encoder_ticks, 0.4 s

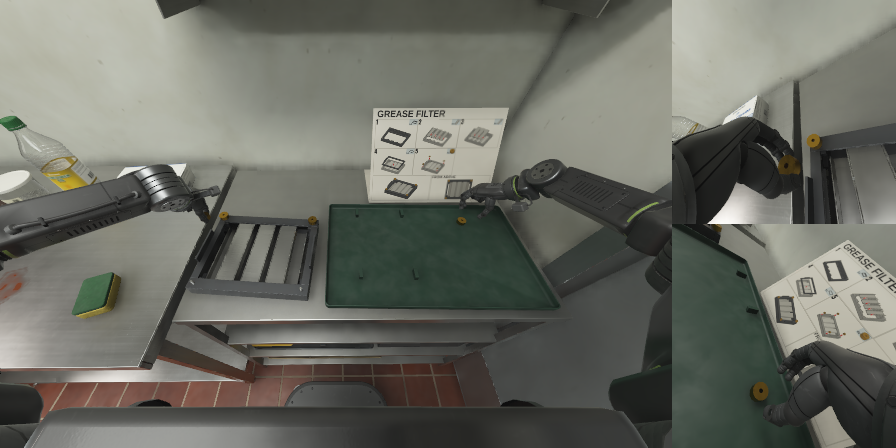R joints 84 58 -106 58 131 -46 -59, 600 -417 69, 0 0 -100, 77 64 0, 42, tips 12 12 105, 20 67 105, 5 66 105, -8 34 56, -18 33 50. L joints 90 68 -104 108 48 -67 81, 538 359 117, 0 0 -100, -88 -48 0, 19, tips 12 -21 104, 20 -52 105, 6 -54 105, -9 -36 47, -18 -35 43. Torso joints 789. Base. Head 0 50. Camera 132 -1 574, 63 0 -77, 0 -100 0
3001,2709,848,2713,3544,1530,1378,42,12,12,105,20,67,105,5,66,105,-8,34,56,-18,33,50,3076,2827,865,3282,2595,1284,2974,19,12,-21,104,20,-52,105,6,-54,105,-9,-36,47,-18,-35,43,789,0,0,2048,2048,2622

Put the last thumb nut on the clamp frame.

2963,2687,869,2660,3567,1525,1341,42,12,12,105,20,67,105,5,66,105,-8,34,55,-18,34,49,3077,2827,865,3282,2595,1284,2974,4,14,-39,99,19,-44,102,5,-45,102,-9,-36,47,-18,-35,43,789,0,0,2048,2049,2622
